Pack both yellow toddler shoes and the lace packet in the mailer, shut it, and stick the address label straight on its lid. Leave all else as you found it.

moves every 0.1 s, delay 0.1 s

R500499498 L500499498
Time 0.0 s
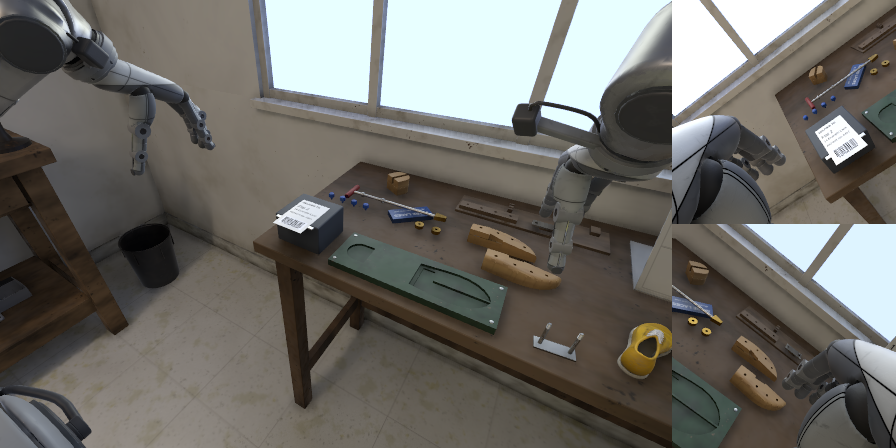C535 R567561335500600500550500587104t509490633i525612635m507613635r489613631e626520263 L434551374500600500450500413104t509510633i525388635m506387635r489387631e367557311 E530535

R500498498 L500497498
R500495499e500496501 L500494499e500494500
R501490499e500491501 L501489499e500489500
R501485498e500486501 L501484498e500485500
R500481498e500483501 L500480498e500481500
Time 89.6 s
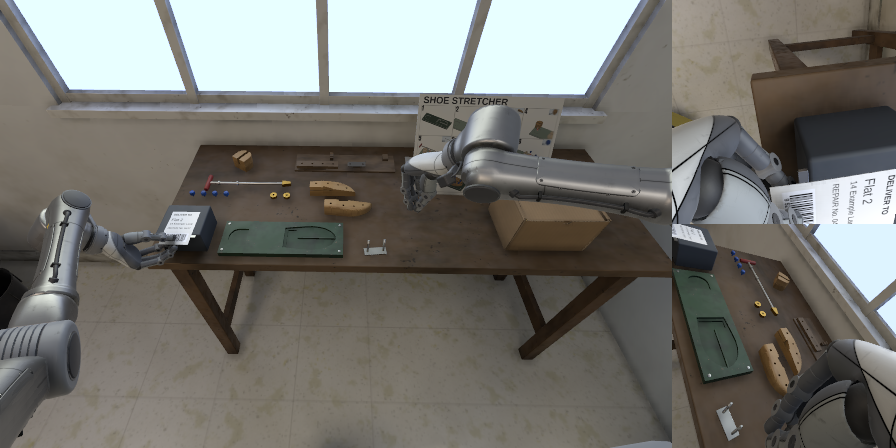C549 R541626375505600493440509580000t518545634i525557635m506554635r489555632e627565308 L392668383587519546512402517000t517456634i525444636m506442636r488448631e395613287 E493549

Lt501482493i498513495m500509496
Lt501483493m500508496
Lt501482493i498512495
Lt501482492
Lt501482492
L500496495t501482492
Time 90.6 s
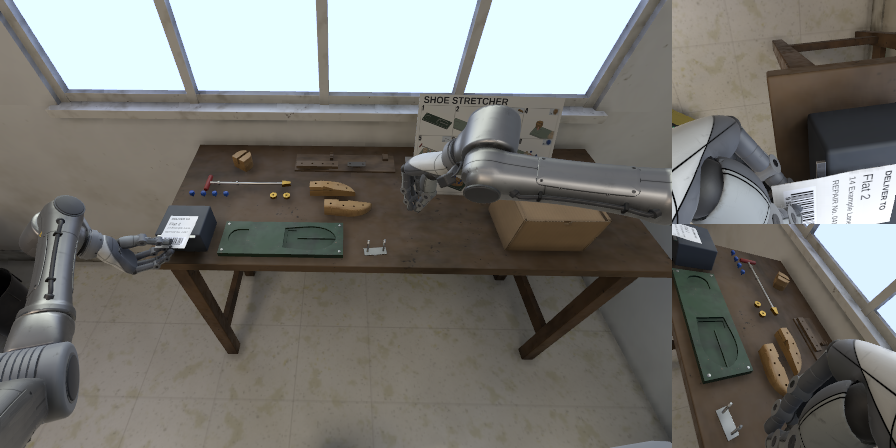C549 R541626375505600493440509580000t518545634i525557635m506554635r489555632e627565307 L391665377586520546513402517000t518455633i524445636m507443635r488448631e395618280 E493549

L500490471t500483493
L501488469t500483493
L502486466t500483493
L509484468t500483493
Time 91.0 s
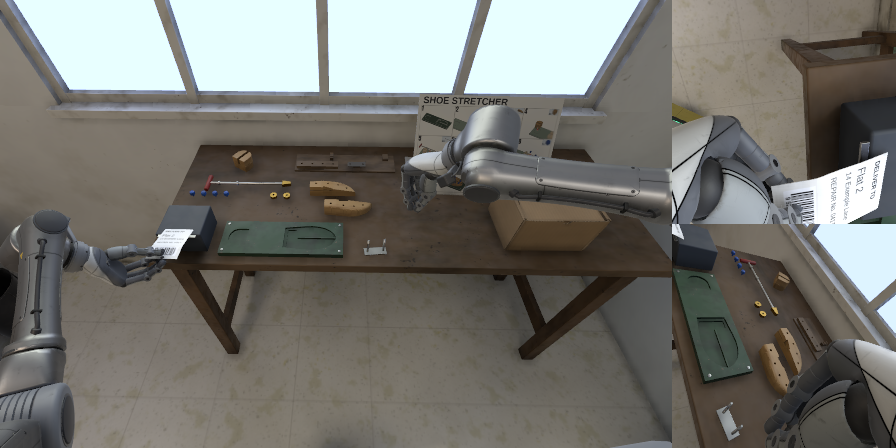C549 R541626375505600493440509580000t518545634i525557635m506554635r489555632e627565308 L392661366586520547513402517000t518455633i524445636m507443635r488448631e395625269 E493549

L521482473500500499500t500483493e506514474
L535481482499499499500t500483493e505512476
L547481490498499499500t500483493e507510482
L552481495t500483493m499508496e505506487
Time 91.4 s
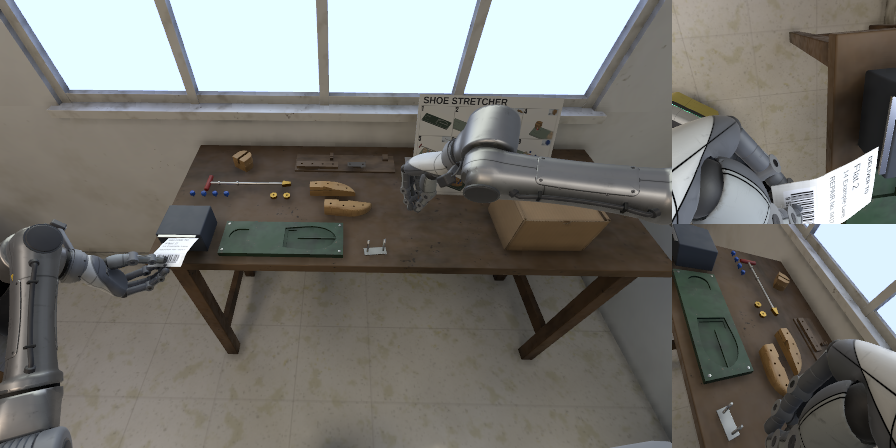C549 R541626375505600493440509580000t518545634i525557635m506554635r489555632e627565308 L401654357585520548513403518000t518455633i524445636m507443635r488448631e397632257 E493549

L554482497499500499500t499483493e509506493
L554481497498499499500t499483493
L554481497t499483493
L554481498499499499500t499483493
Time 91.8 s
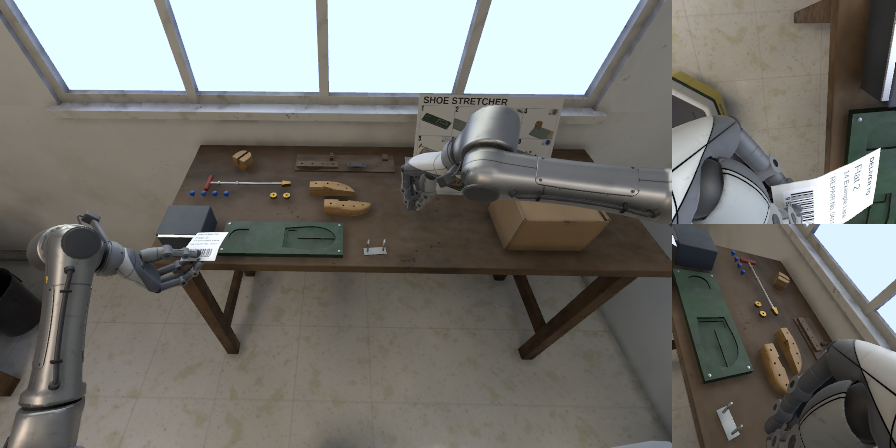C549 R541626375505600493440509580000t518545634i525557635m506554635r489555632e627565308 L423647356584521549512403521000t518455633i524445636m507443635r488448631e402635253 E493549

L555483500499499499500t499483493
L555486502498498499500t498490496i499508497m499506497
L554488506t498490496e519502513
L554490508499499499500t498490496e512498515
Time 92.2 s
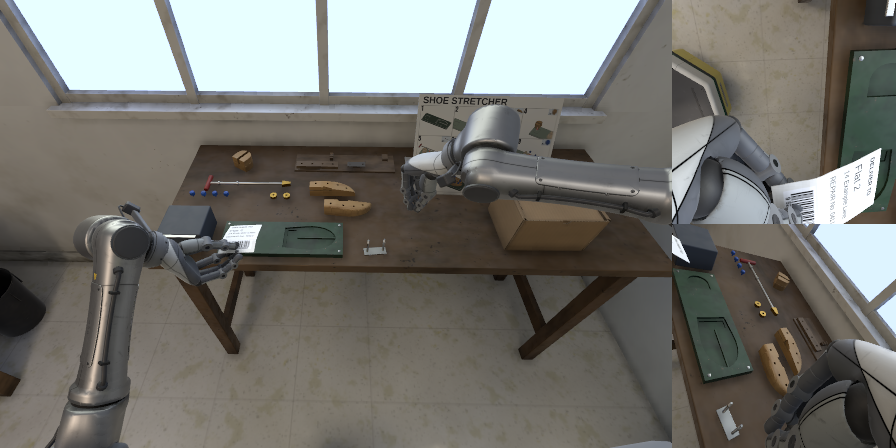C549 R541626375505600493440509580000t518545634i525557635m506554635r489555632e626565308 L446640357583522551511403524000t518456633i525445636m506443635r488448631e412638255 E493549

L553491510499499500500t498488496e506496517
L553492510499499500500t498489496i498507497e508495520
L553493511499499500500t498486495i498508497e517496522
L553493511499498499500t498484494i498509496e527497522
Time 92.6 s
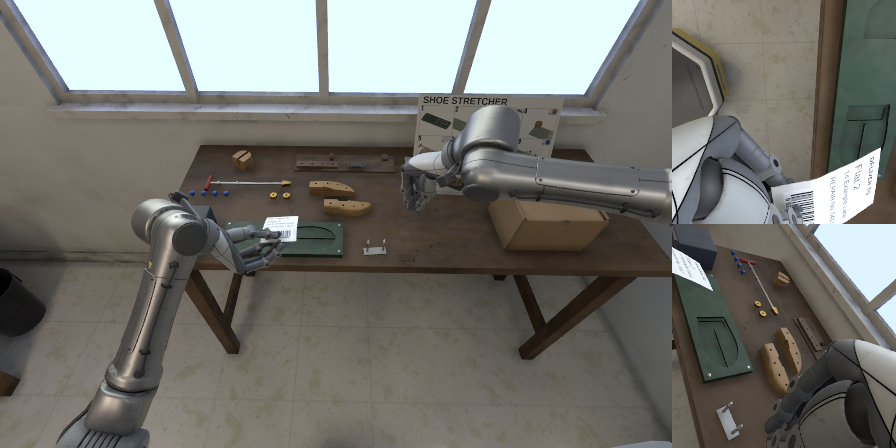C549 R541626375505600493440509580000t518545634i525557635m506554635r489555632e627565308 L468637362582523552511404525000t518456633i525445636m506444635r488448631e417637262 E493549

L554492511499498499500t498482493i498511496m500507496
L553492511499498500500t498483493
L552493511499499500500t498483493
L547493510499499500500t498483493
